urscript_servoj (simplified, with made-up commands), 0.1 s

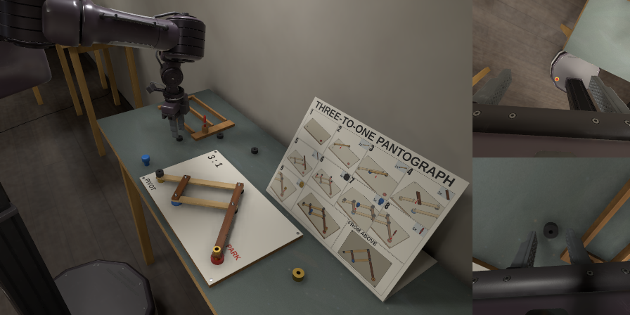R joints 72 27 -103 81 -66 -12 33, 477 -124 42, 0 0 -100, 94 34 0, 40. L joints -29 130 34 116 -72 29 143, 429 293 354, 0 0 -100, 0 -100 0, 110. Torso joints 889. Base. Camera -227 -935 704, 63 50 -60, 61 -79 -1
right: servoj([1.2576, 0.4778, -1.7938, 1.4092, -1.1605, -0.2147, 0.5710])
right: rq_move(162)
left: servoj([-0.5093, 2.2621, 0.6013, 2.0303, -1.2588, 0.5099, 2.4886])
left: rq_move(0)
set_torso([0.889])
set_base([0.000, 0.000, 0.0000])

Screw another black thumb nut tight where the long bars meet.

right: servoj([1.2271, 0.4639, -1.8066, 1.3700, -1.1210, -0.2245, 0.5439])
set_base([0.000, 0.000, -0.0002])
